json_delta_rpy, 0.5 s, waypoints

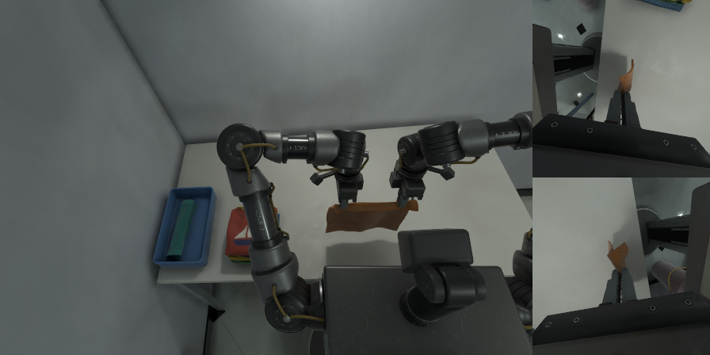R 362 -64 276, -18 0 -98, -98 0 18, 4. L 362 101 276, -17 0 -98, 98 0 -17, 4. Base. Camera -61 204 1074, 55 14 -83, 4 -99 -14

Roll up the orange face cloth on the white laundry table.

{"right": {"position": {"x": -0.1, "y": -1.1, "z": 0.0}, "rotation": {"roll": 0.1, "pitch": 0.0, "yaw": 0.2}, "grip": 0.01}, "left": {"position": {"x": 0.0, "y": -0.8, "z": 0.3}, "rotation": {"roll": 0.2, "pitch": 0.0, "yaw": 0.2}, "grip": 0.01}}
